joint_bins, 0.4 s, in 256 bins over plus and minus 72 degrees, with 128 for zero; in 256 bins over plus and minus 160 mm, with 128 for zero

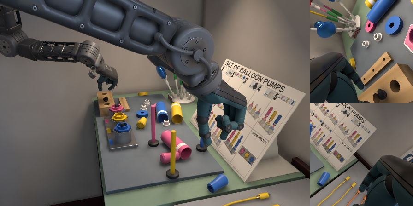R joints 51 80 -76 90 91 -29 -10, 524 -490 1014, -1 1 -100, 96 27 0, 14, tips 15 26 124, 15 68 125, 7 43 74, -10 40 66. L joints -9 18 -31 108 -31 -88 33, 375 249 883, -22 51 -84, -97 -20 13, 15, tips 15 -26 125, 15 -67 125, 6 -43 74, -10 -40 66. Torso joints 531. Base. Camera 282 -913 1285, 25 89 -38, 96 -27 -1

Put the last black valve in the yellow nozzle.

128 128 128 128 128 128 128 38 128 128 128 128 128 128 128 128 128 128 128 128 131 124 133 122 136 127 126 38 128 128 128 128 128 128 128 128 128 128 128 128 128 128 128 128
